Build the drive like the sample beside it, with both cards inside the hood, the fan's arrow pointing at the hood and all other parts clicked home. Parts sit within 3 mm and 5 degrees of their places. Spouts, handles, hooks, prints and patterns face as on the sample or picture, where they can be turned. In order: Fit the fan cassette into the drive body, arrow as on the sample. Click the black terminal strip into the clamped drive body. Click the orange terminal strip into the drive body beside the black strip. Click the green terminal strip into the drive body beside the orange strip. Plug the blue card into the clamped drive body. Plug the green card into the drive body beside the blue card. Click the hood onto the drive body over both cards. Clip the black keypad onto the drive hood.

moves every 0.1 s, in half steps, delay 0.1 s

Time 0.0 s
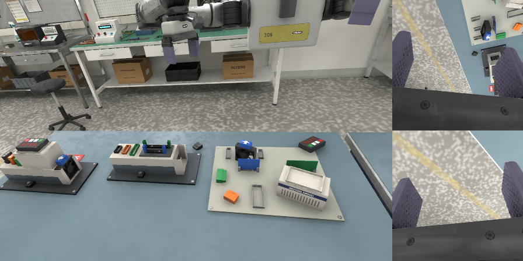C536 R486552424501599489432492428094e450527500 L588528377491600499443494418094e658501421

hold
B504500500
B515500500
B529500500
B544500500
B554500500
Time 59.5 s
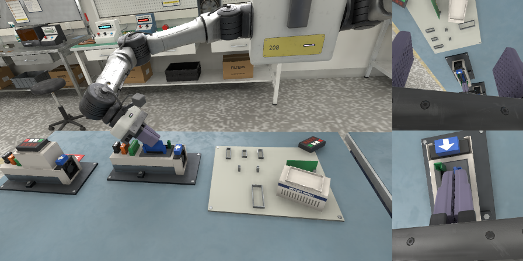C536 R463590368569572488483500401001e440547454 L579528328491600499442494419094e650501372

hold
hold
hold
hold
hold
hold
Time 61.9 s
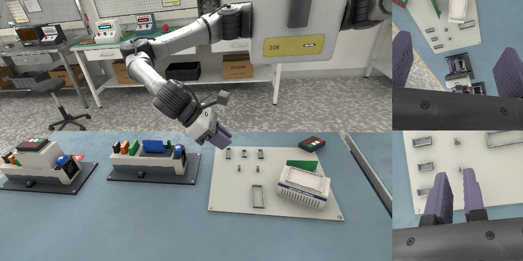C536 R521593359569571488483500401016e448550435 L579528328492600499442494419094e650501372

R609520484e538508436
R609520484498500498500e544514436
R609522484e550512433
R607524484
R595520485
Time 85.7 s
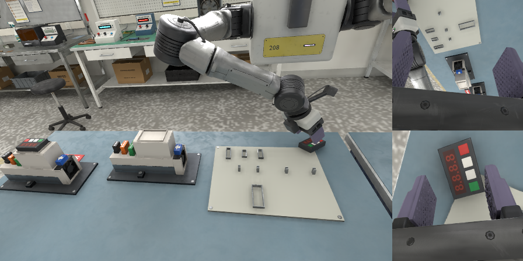C536 R580608380549586514544490411057e487534395 L579528328492600499442494418094e650501372

R510506501500490500500
hold
hold
hold
R500504500
R502510500
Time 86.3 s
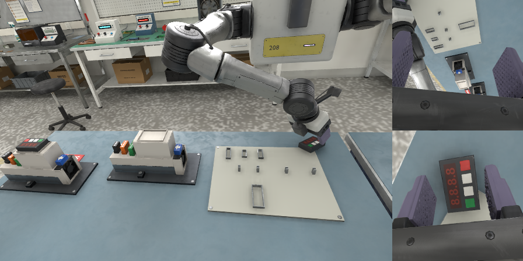C536 R582609381548586518550490414057e489535394 L579528328491600499442494419094e650501372

R506520501498500500500
R506526501
R506524501
R504514500500500500474
R502506500
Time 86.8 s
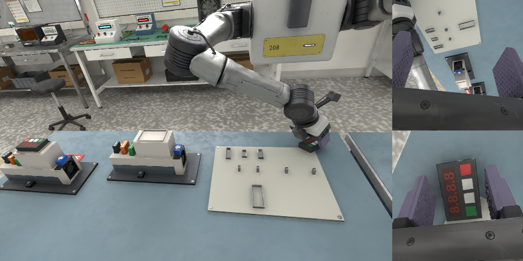C536 R583614381548586517550489414057e491538393 L579528328492600499442494418094e650501372

R500504500
hold
hold
hold
hold
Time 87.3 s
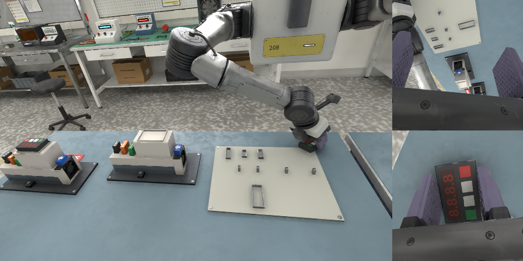C536 R583614381548586517550489414042e491539393 L579528328491600499442494419094e650501372

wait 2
R498486498500504500500e500480500
R490470499500510500500e487468507
R469456493500528500500e466452519
R445454493502548500500e449442533
R429448488502564498500e440424544
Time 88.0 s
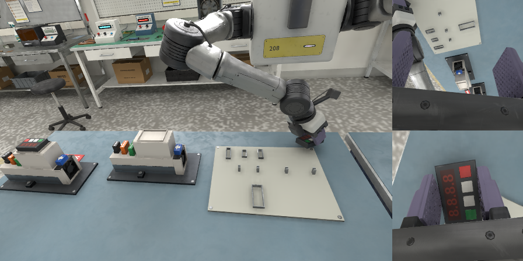C536 R578606380550586508532489406042e485529396 L579528328491600499442494419094e650501372

R423460489504568498500
R423464489504570498500e431462556
R423468489502572498500e425496561
R421472487502574498500
R419472487502574498500
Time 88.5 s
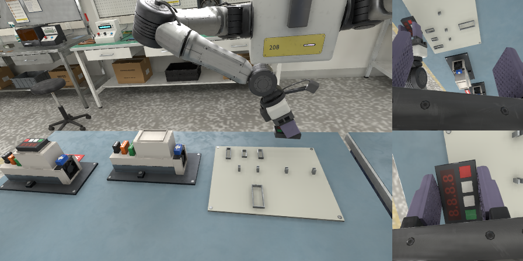C536 R558597377547585478471491405042e466522411 L579528328491600499442494419094e650501372

R417474487502572498500
R417476487502572496500e447516561
R417478489502572496500e457512556
R417478489500572498500e460510552
R417478489500572498500e470510545
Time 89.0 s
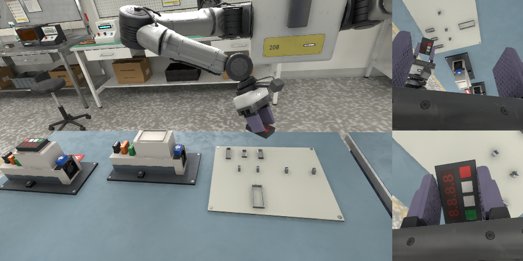C536 R534590374524584452416494446042e453525427 L579528328491600499442494419094e650501372

R417478491500574498500e473506541
R415480492500574498500e481504534
R415480494500572498500e483500532
R415482494498572498500e484498527
R413482496498572498500e490498523
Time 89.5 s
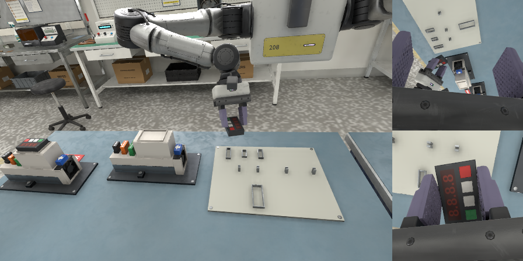C536 R514586372496584445400496501042e447526436 L579528328491600499442494418094e650501372

R413482496498572498500e490498521
R415482496500572498500e493496515
R415484498500572498500e497496510
R415484498498572500500e499496506
R416486499498572500500e500496504
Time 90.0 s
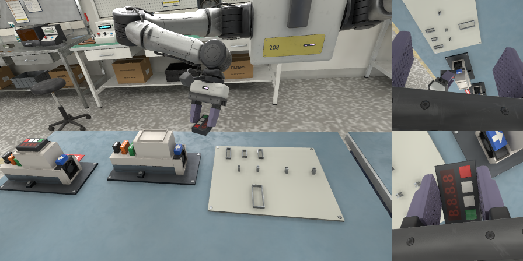C536 R490581372462583459425498566042e445526441 L579528328491600499442494418094e650501372

R416486499498572500500
R418488499498572500500
R420490501498572502500e504488496
R420490501498572502500
R422492501498570502500
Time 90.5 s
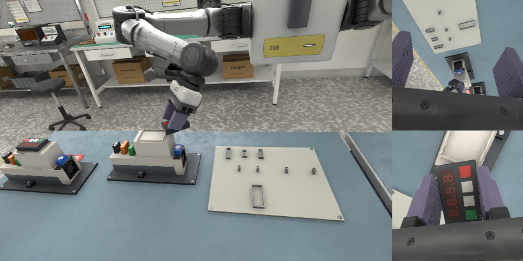C536 R469578372445582489480499598042e446524441 L579528328491600499442494419094e650501372

R430498502498564502500
R442502501498554502500
R460506502500538500500
R476510500500522500500
R490506501500510500500
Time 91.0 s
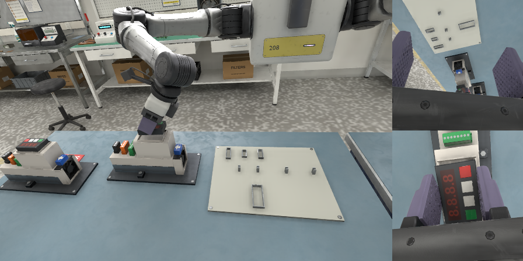C536 R457579372444582509516500599042e446526439 L579528328491600499442494419094e650501372

hold
R500500500
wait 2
R502504498
R502510498
R502516498
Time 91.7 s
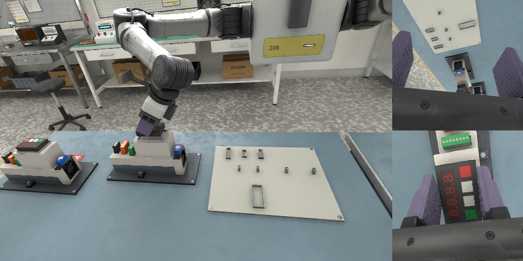C536 R457580372444582510517500599042e446526439 L579528328491600499442494419094e650501372

R502520498
R502522500e502500496
R500524500
R500528500
R500532500
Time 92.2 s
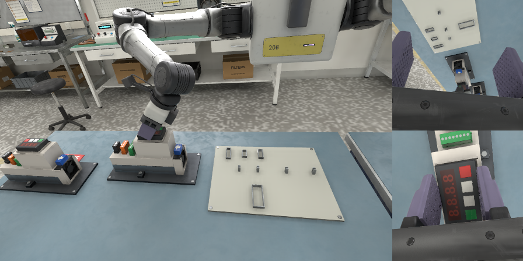C536 R457583372443582510517500599042e447527438 L578528328491600499442494419094e650501372

hold
R500528500
R500516500
R500502500
R500500500
hold
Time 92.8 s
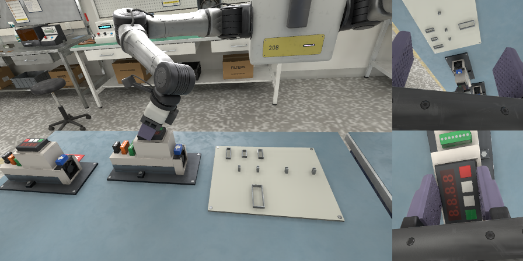C536 R457583372443582510517500599042e446527438 L579528328491600499442494418094e650501372

hold
hold
R502498498500500500512
hold
hold
hold
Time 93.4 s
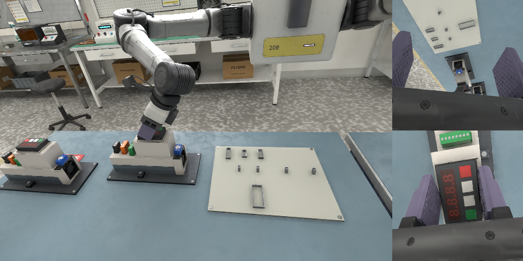C536 R457583372443582510517500599054e447527438 L579528328491600499442494419094e650501372

hold
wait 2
R502490500
R508476501500500500531
R517452507
R524436516
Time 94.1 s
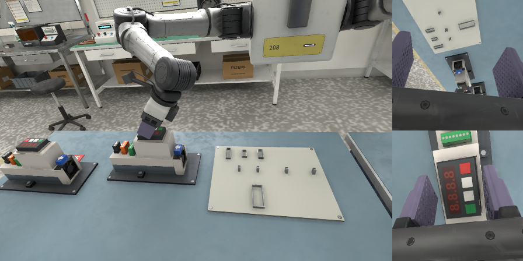C536 R459578372443582510517500599054e447525438 L579528328491600499442494418094e650501372

R529426534e496470520
R531430549e495456531
R531442553e495460533
R527460550e497468528
R519480536e498478520
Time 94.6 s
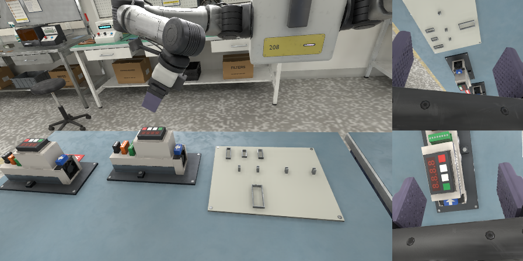C536 R467562384443582510517500599085e445516445 L579528328491600499442494418094e650501372

R512494523e499484512
Re499494506
R502502504
hold
hold
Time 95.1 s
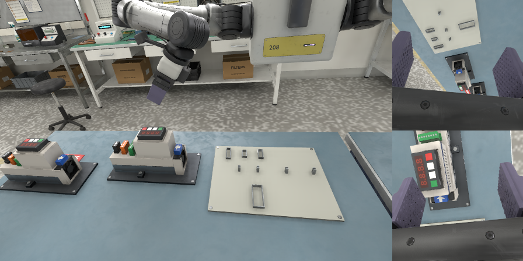C536 R468562386443582510517500599085e445514447 L579528328491600499442494418094e650501372

hold
hold
hold
hold
hold
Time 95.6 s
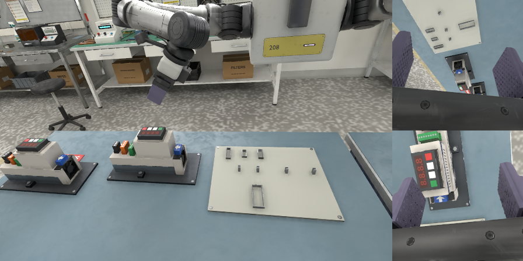C536 R468562386443582510517500599085e445514447 L579528328491600499442494418094e650501372

hold
hold
hold
hold
hold
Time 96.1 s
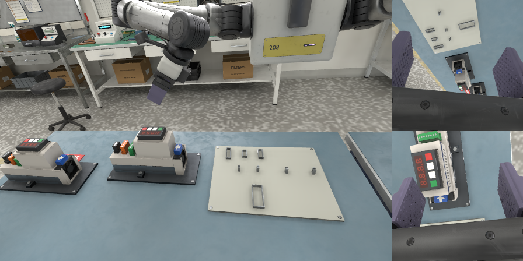C536 R468562386443582510517500599085e445514447 L579528328491600499442494419094e650501372

done
